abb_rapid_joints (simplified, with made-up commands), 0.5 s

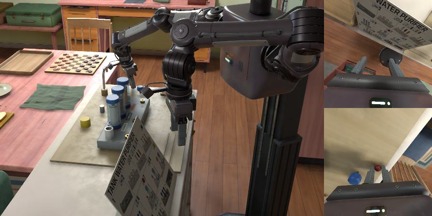R joints 73 67 -123 34 -64 30 64, 295 -713 29, -21 0 -98, 0 -100 0, 20. L joints 142 43 -133 106 -77 33 -47, 468 253 339, 0 0 -100, -17 -99 0, 66. Torso joints 840. Base. Camera 844 1073 922, -33 -81 -49, -93 37 0
T_ROB_R: MoveAbsJ [72.7,67.3,-123.4,33.6,-64.4,30.0,63.9], v10, fine, tool0;
T_ROB_R: g_MoveTo 20.0;
T_ROB_L: MoveAbsJ [142.0,43.5,-132.9,106.1,-77.4,33.0,-47.3], v10, fine, tool0;
T_ROB_L: g_MoveTo 66.2;
Set_torso [839.8];
Set_base [0.0,0.0,0.0];

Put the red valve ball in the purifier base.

T_ROB_R: MoveAbsJ [76.9,70.0,-122.9,36.8,-67.6,26.7,62.4], v40, fine, tool0;
T_ROB_R: g_MoveTo 17.1;
T_ROB_L: MoveAbsJ [142.1,43.6,-132.9,106.1,-77.5,33.0,-47.3], v10, fine, tool0;
